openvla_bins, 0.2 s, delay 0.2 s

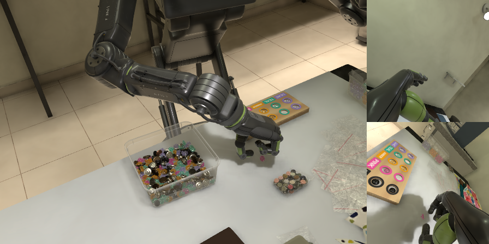R 173 78 810, 12 83 54, 97 -22 12, 12, tips 17 28 106, 18 66 108, 6 43 75, -10 40 66, -21 39 59. L 311 -243 599, -78 52 -36, -55 -29 78, 96, tips 15 12 123, 21 -106 124, 4 -106 125, -13 -107 122, -28 -104 102. Camera 602, -9 -78 -62

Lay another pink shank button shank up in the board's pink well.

132 130 129 98 111 99 34 128 128 128 128 128 128 128 128 128 128 128 128 128 128 128 128 128 128 128 128 128 255 128 128 128 128 128 128 128 128 128 128 128 128 128 128 128
